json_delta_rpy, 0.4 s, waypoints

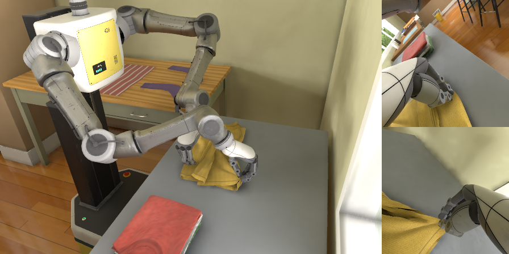R 772 -173 54, -3 -1 -100, 93 37 -3, 0, tips 18 46 133, 25 60 135, 6 58 134, -11 55 131. L 553 -134 17, 9 0 -100, 0 100 0, 0, tips 18 -45 135, 25 -52 135, 6 -51 135, -11 -51 131. Base. Camera 969 -893 700, -39 76 -53, 90 43 -5

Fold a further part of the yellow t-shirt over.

{"right": {"position": {"x": 21.6, "y": 7.8, "z": -4.7}, "rotation": {"roll": -0.5, "pitch": 0.8, "yaw": -3.0}, "thumb": {"thumb_x": 0.0, "thumb_y": 9.8, "thumb_z": -4.0}, "index": {"index_x": -1.7, "index_y": -8.1, "index_z": -3.0}, "middle": {"middle_x": 0.4, "middle_y": -1.2, "middle_z": -0.7}, "ring": {"ring_x": 0.0, "ring_y": -0.1, "ring_z": 0.0}}, "left": {"position": {"x": 0.0, "y": 0.2, "z": -1.1}, "thumb": {"thumb_x": 2.0, "thumb_y": -16.0, "thumb_z": -5.0}, "index": {"index_x": -2.8, "index_y": 7.4, "index_z": -2.8}, "middle": {"middle_x": -0.4, "middle_y": 2.2, "middle_z": -1.3}, "ring": {"ring_x": 0.0, "ring_y": 0.1, "ring_z": 0.0}}, "base": {"forward": -0.2, "left": 0.0, "turn_left": 0.0}}
